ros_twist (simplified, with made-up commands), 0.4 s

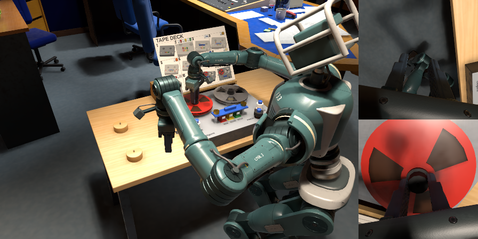R 537 -65 118, 0 0 -100, -10 100 0, 28. L 350 399 253, 1 0 -100, 52 -85 0, 32. Base. Camera -65 929 838, 46 -66 -59, -83 -56 -2

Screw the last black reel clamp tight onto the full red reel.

right_twist: {linear: {x: 0.000, y: 0.000, z: -0.001}, angular: {x: 0.00, y: 0.00, z: -1.95}}
right_gripper: {position: 0.000}
left_twist: {linear: {x: 0.000, y: 0.000, z: 0.000}, angular: {x: 0.00, y: 0.00, z: 0.00}}
left_gripper: {position: 0.032}
cmd_vel: {linear: {x: 0.000, y: 0.000}, angular: {z: 0.000}}
